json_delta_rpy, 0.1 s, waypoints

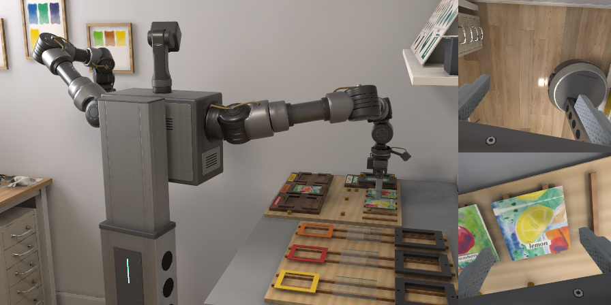R 453 -622 70, 0 1 -100, -98 -18 0, 110. L 376 514 231, 0 0 -100, 0 -100 0, 110. Base. Camera -1397 -983 650, 86 44 -23, 45 -89 -1

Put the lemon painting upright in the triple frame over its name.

{"right": {"position": {"x": 0.1, "y": -8.6, "z": -15.2}, "rotation": {"roll": -0.3, "pitch": -0.9, "yaw": 0.0}}, "left": {"position": {"x": 0.3, "y": 0.3, "z": -0.3}}}
